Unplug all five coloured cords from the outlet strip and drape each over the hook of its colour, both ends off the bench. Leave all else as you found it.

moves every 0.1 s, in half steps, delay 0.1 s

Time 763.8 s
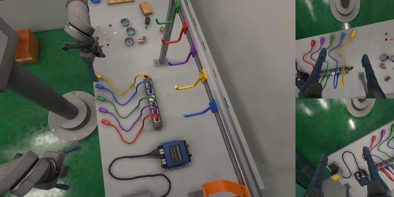C570 R430669241500600500516500599124e354584213 L444677353500600500516500599124e417616432

hold
R509506518506498485500 L499498524493496495500
R526512548518496462500 L496496562484492490500
R547518580526492440500 L497494598475486485500
R569518604529488428500 L494492616468484482500
R587516620525484426500 L496492622466484481500e413556676
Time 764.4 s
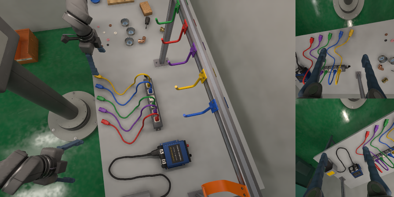C570 R435672249521597510512488598124e348595207 L443677363506599491511509599124e414619444

R599510631519480428500 L494492623466484481500e394558668
R600506633513478433500e545718502 L495490625466482481500e380556657
R600502633507480438500e567732528 L495490625466482481500
R597498635500484443500e585716557 L495490625468482480500
R589496639494488445500e598696580 L494490626468482480500
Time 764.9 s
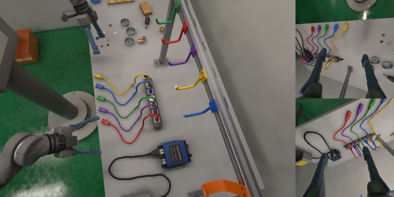C570 R454674274560576526489476596124e350635204 L442674388523592469502532595124e393630479

R579494642490492449500e602674600 L495490625468482480500
R566490645485496453500e603656617 L493488624466484481500
R546488648481502454500 L494488626466484481500
R521486647476508455500 L494488626466484481500
R503486618479510465500 L497490601473486483500
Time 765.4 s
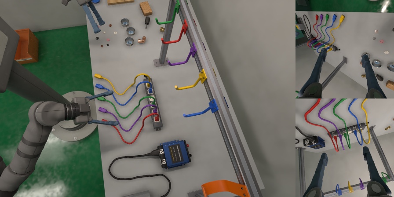C570 R468673304581554524478490597124e370671224 L441672414539578452497553585124e358634500

R497488572487508477500 L499492562483490488500
R498494530494506489500 L501496527
hold
hold
R499502498
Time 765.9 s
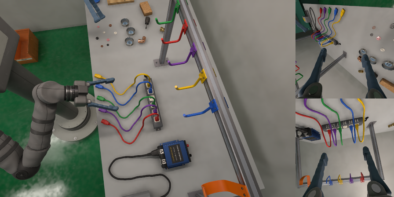C570 R468671316588544516482500598124e379684241 L441671424547571447497561579124e340629505

R504508505500500503460
R520530528499500506460
R538556554499498511460
R551576572497498515500
R556582578497498518460
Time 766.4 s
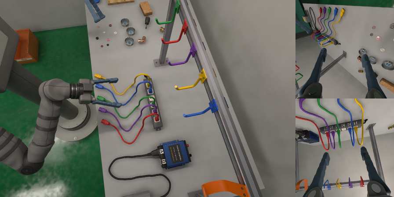C570 R472676321587547516481500598098e381686245 L441671424547571447497561579124e340629505

R555584581497498518460
R552578577497498515460e542508574
R537556555497498513460
R518530529499498506460
R506510511500500503467
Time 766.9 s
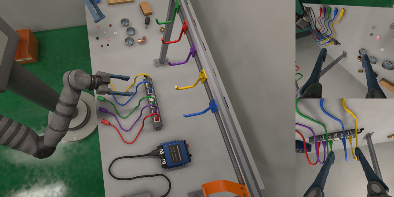C570 R482691336581557516480500598060e389689260 L441671424547571447497561579124e340629505

hold
R500500500500500500500
hold
hold
hold
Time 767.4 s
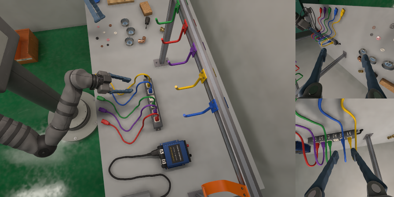C570 R482692337580557516480500598044e390689261 L441671424547571447497561579124e340629505

hold
hold
R535526505
R567552510500500500491
R587566512
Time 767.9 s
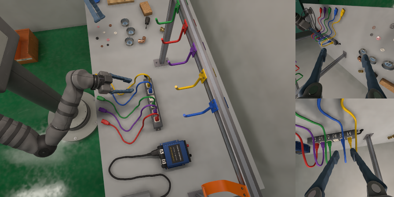C570 R485694337580557516480500598035e390689261 L441671424547571447497561579124e340629505

R588566514
R584558509
R579556505e527484524
R569548506e526484523
R561542505
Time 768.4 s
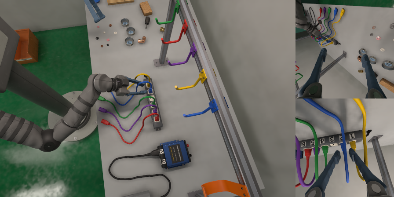C570 R502706339580558516480500598031e395687267 L441671424547571447497561579124e340629505

R552538507
R545532508
R533524506
R522514505
hold
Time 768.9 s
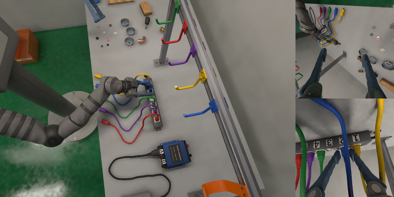C570 R512713340580557516480500598030e399685272 L441671424547571447497561579124e340629505

hold
hold
R500502503500500500470
hold
hold
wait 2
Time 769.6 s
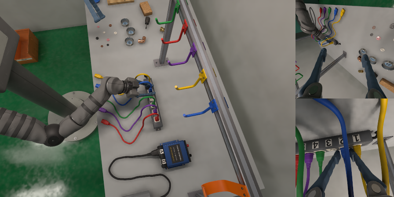C570 R513714340580557516480500598030e400684273 L441671424547571447497561579124e340629505

hold
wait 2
R492494499502500496500
R486490496502500493500
R497488500500500500500
R510488502498500510500
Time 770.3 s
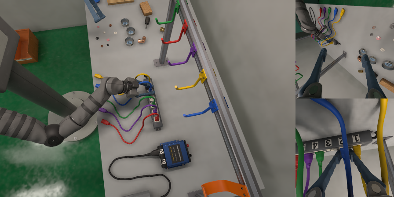C570 R513714340581556517480500598021e399685272 L441672424547571447497561579124e340629505

R500488500499502506500
R490486498501500494500
R499486498501500494500
R508486501499500506500
R500486500500500503500e509490498
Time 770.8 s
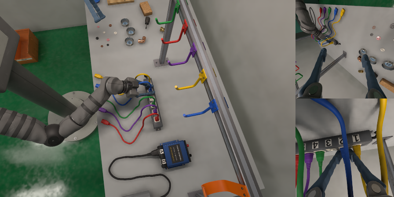C570 R513714340581557516480500598021e399685273 L441671424547571447497561579124e340629505

R490484498501500492500e490504485
R499484498501500494500e498498491
R510484502499500506500e516484507
R500484500500500503500e507492499
R490482498502500490500e489508486
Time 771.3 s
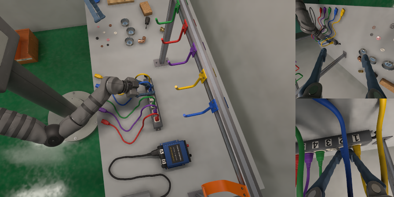C570 R513713340579558516480500598021e400684273 L441671424547571447497561579124e340629505

R499482498502500493500e497502493
R510482502498500504500e516484507
R500482500500500503500
R490480498501500492500
R497480500501500494500
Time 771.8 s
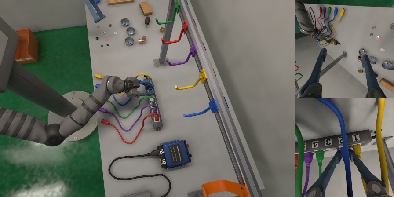C570 R513713340579560516480500598021e401683273 L441671424547571447497561579124e340629505

R510482502498500504500
R500482500500500503500
R490482498502500490500
R497482500502500493500
R510482502499500506500
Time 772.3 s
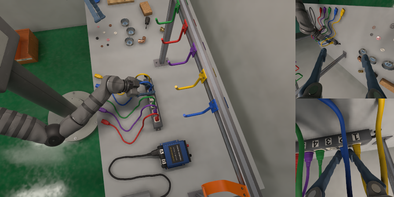C570 R513713340580558516480500598021e400684272 L441672424547571447497561579124e340629505

R501484502500500503500
R490482498501500492500
R497480500501500494500
R511482501499500506500
R510484502498500507500
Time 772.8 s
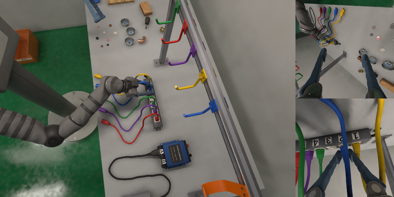C570 R512711340581557516480500598021e400684272 L441671424547571447497561579124e340629505

R500486500500500500500e506492495
R490498498500500497500
hold
hold
hold
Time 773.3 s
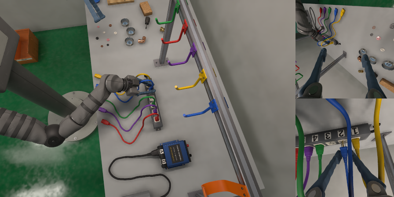C570 R513708340580557516480500598021e401682272 L441671424547571447497561579124e340629505

R496492501
R493480501
R471476495
R444486488
R436508488
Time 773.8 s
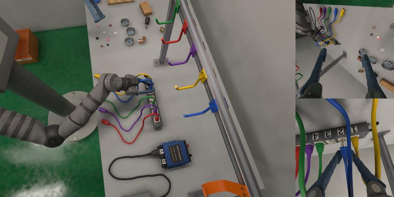C570 R512705340580557516480500598021e401682271 L441671424547571447497561579124e340629505

R447528489
R467554494e471522483
R483570495e475520492
R493560498e485514497
R497540500500500500531
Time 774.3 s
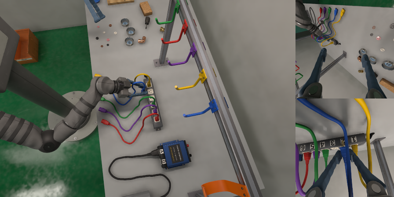C570 R502712338580558516480500598021e395687266 L441671424547571447497561579124e340629505

R500520500
R500508500
hold
hold
hold
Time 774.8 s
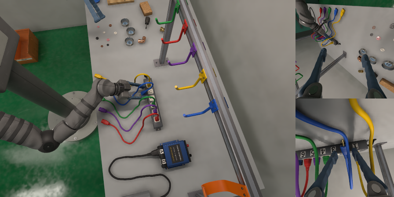C570 R502717338580558516480500598052e394688266 L441671424547571447497561579124e340629505

hold
hold
R477506506501502504500
R451512509502502509500
R432518509503504513500
R433520503501504514500
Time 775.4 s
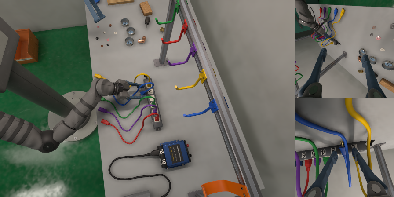C570 R499717339579559516481499598052e392689266 L441671424547571447497561579124e340629505

R449514500
R469510500501502507500
hold
hold
hold
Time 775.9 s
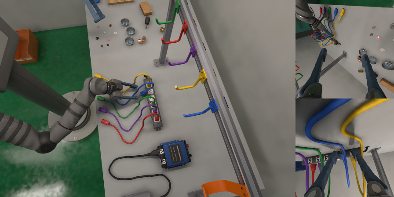C570 R489720339575564515483497598052e388693265 L441671424547571447497561579124e340629505

R500500500500500500460
R500500500500500500460
R500500500500500500460
hold
R500500500500500500464
hold
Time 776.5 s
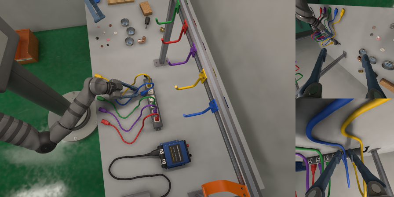C570 R489720339575564515483497599012e388693266 L441671424547571447497561579124e340629505

hold
hold
hold
hold
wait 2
R469476494493496495500e491498479
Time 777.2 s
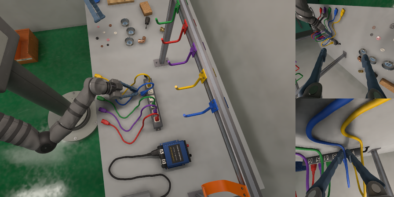C570 R489720339575564515483497599006e388693266 L441671424547571447497561579124e340629505

R439450488487492493500e482498465
R423426485478488489500e481496461
R431414484473486489500e492492471
R450402489467484485500e509484482
R468390492463482483500e525476493
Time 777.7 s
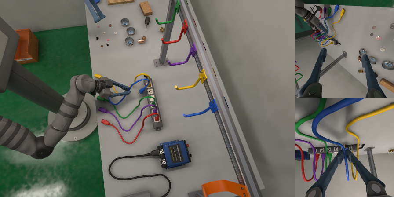C570 R478709337578561513476510597006e385692260 L441671424547571447497562579124e340629505

R482384494462482482500e537470498
R492382493462482482500e542464502
R497386490462482482500e542460497
R501390486462480482500e542456492
R504394479459480482500e539450481
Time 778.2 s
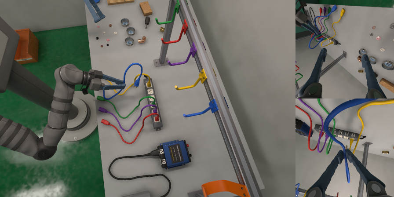C570 R475686335584554509467538587006e392686259 L441671424547571447497561579124e340629505

R509398472459480482500e534444472
R512400464459480482500e530438460
R516404456461480480500e522432448
R521406450461478480500
R524410444458478480500
